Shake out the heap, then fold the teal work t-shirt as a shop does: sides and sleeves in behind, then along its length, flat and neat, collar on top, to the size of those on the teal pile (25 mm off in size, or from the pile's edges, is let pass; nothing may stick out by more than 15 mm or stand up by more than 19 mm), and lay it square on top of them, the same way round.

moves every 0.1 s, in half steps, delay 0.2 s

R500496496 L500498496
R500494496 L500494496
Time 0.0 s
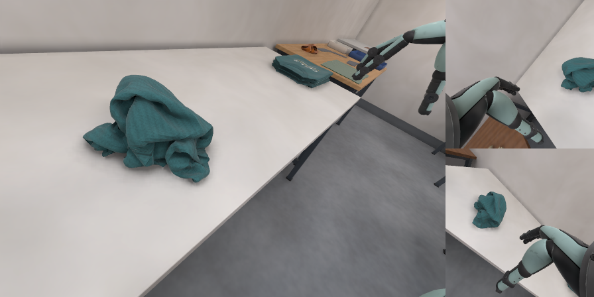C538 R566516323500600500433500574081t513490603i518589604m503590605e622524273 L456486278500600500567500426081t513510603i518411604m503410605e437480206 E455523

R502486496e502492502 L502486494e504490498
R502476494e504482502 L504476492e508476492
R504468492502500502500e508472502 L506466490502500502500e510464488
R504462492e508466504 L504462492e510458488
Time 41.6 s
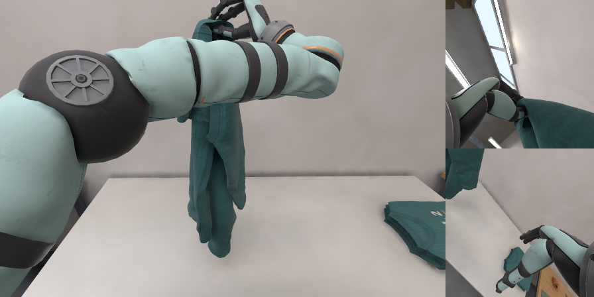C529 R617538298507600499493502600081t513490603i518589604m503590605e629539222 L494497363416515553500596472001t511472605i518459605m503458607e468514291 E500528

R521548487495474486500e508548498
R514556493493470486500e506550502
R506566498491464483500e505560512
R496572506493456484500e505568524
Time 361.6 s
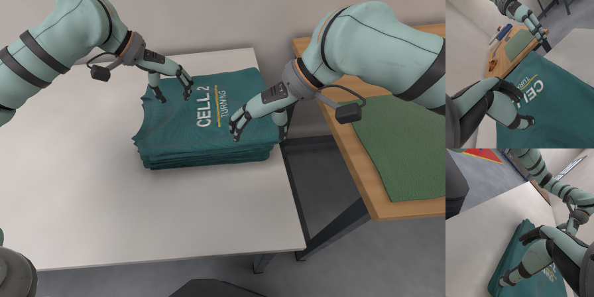C554 R509579311497600500400497506075t512495605i518583605m504583605e593550271 L465581348500600499402500482040t513487605i518434605m503435605e392556300 E518542

R514492467500506504500 L555498552502502500500
R514492467500506504500 L555500552502502500500
R514492467500506502500 L557502552504502500500
R514492465498506502500 L557504552504504500500
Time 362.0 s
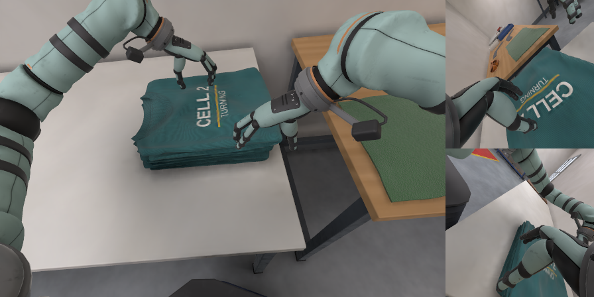C554 R511578305495600501401495511081t512490603i518589604m504589605e598549268 L476581358500600499401500483057t513495605i518426605m503426605e403557308 E518542

R514492465498506504500 L555506552
R514492465500506504500 L557508552502502500500
R514492465500506502500 L557510552502502500500
R514494467500506502500 L555510550
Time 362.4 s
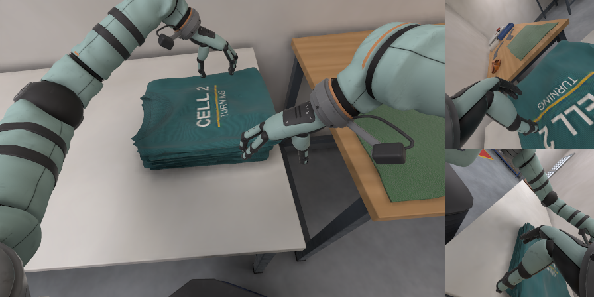C554 R513577298493600501401493516081t512490603i518589604m504589605e603548264 L488582370500600499401500486060t513497605i518424605m503425605e420557315 E518542

R512496471500504502500 L546508537504502500500
R507496478500504502500 L533506524
R503496488 L517502511
hold
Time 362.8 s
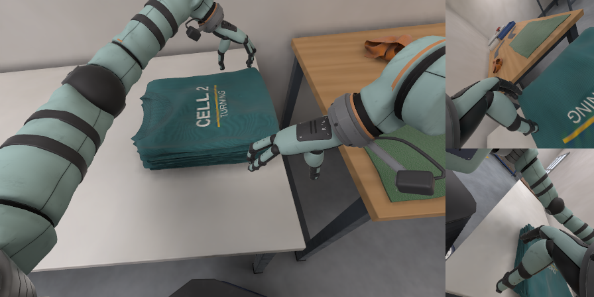C554 R516576291492600502402491520081t512490603i518589604m504589605e607548259 L500585380500600499401500488060t513497605i518424605m503425605e440554318 E518542

hold
hold
hold
hold
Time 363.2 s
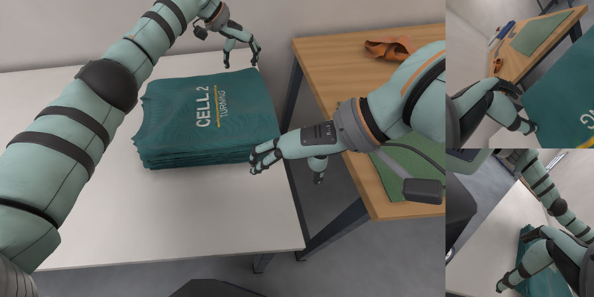C554 R516576290491600502403491521081t512490603i518589604m504589605e609547258 L502585382500600500401500488060t513497605i518424605m503425605e445552318 E518542

hold
R498498498
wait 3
L498498494
L496502494
L496504496
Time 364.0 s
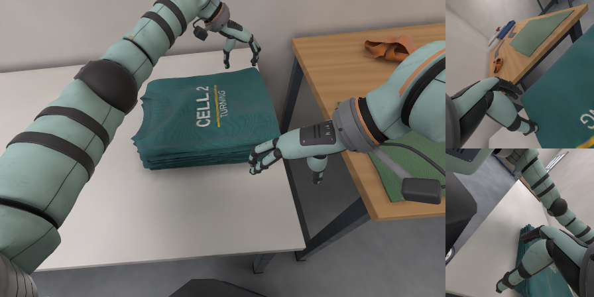C554 R516576290491600501403491521081t512490603i518589604m504589605e608548258 L502585382500600500401500488060t513497605i518424605m503425605e445552318 E518542

L496504496498500498500
L496504494
L498504494
L498504494
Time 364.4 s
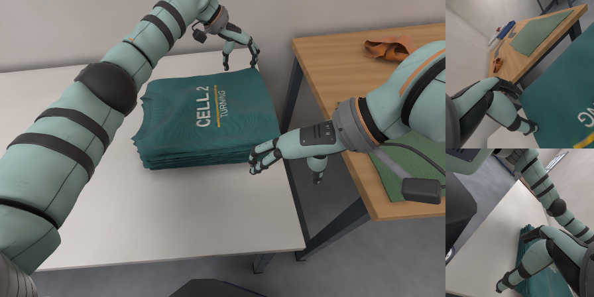C554 R516576290491600501403491521081t512490603i518589604m504589605e608548258 L502587382500600499401500488060t513497605i518424605m503425605e444553318 E518542

L496504494
L496502496
L498502496
L500504496
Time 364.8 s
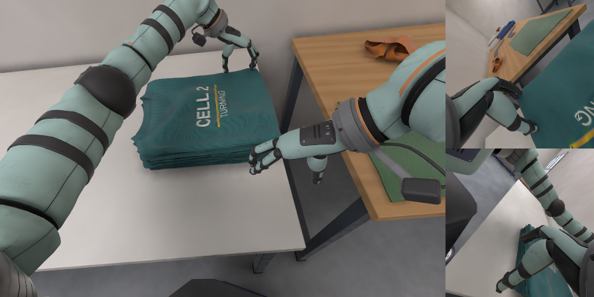C554 R516576290491600501403491521081t512490603i518589604m504589605e608547258 L501589382500600499401500488060t513497605i518424605m503425605e443555318 E518542

L500504496
L500504496
L498504496
L498504496
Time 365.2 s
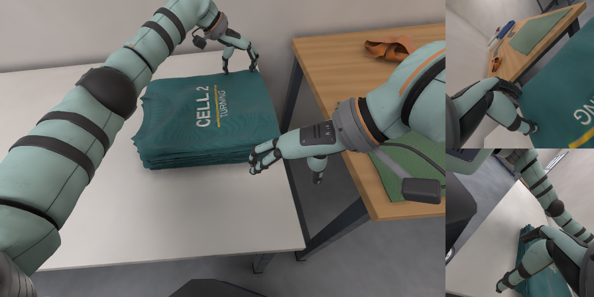C554 R516576290491600501403491521081t512490603i518589604m504589605e608548258 L501590382500600499401500488060t513497605i518424605m503425605e443556318 E518542

L498502496
L498504496
L500504496
L500504494
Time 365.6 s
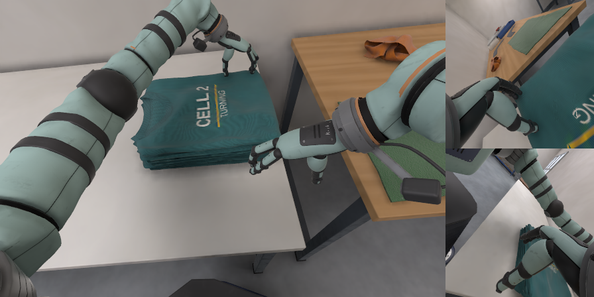C554 R516576290491600502403491521081t512490603i518589604m504589605e608548258 L501592382501600499401500488060t513497605i518424605m503425605e443556318 E518542

L498504494
L498504496
L500502496
L500504496
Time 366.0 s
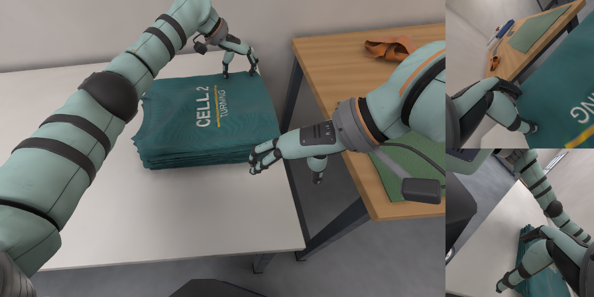C554 R516576290491600501403491521081t512490603i518589604m504589605e608548258 L501594382500600499401500488060t513497605i518424605m503425605e443557318 E518542

L498504496
L498504496
L498504496
L498504496
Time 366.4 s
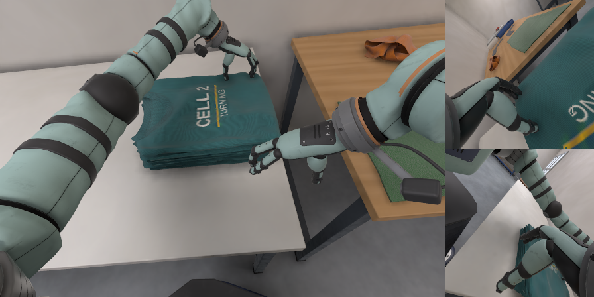C554 R516576290491600502403491521081t512490603i518589604m504589605e608548258 L501595382501600500401500488060t513497605i518424605m503425605e443558318 E518542

L500506496
L500508496
L498508496i499501500
L498498496
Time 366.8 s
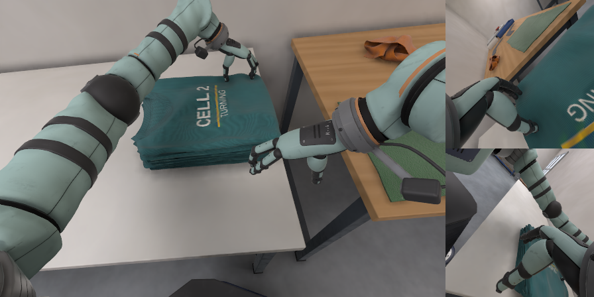C554 R516576290491600502403491521081t512490603i518589604m504589605e608548258 L501596382501600500401501488060t513497605i518424605m503425605e443558318 E518542

hold
hold
Lt501500499
Lm501499500
